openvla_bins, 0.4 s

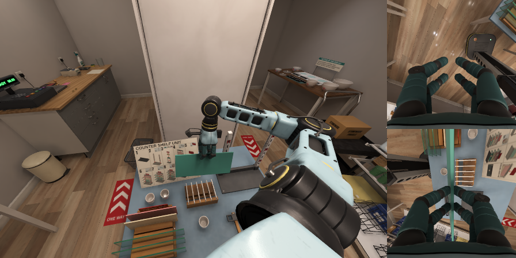R 52 115 559, -6 88 47, -15 -47 87, 0, tips 19 -7 130, 19 7 131, -19 8 130, -19 -7 130. L -482 494 38, 0 77 64, 76 -42 49, 12, tips 19 15 131, 19 -14 131, -19 -14 131, -19 14 131. Base. Head -40 40. Camera 1628, 0 -77 -64

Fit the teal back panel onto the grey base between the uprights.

183 78 135 132 128 127 0 128 128 128 128 128 128 128 128 128 128 128 128 128 128 128 128 128 128 29 128 128 128 128 128 128 128 128 128 128 128 128 128 128 128 128 128
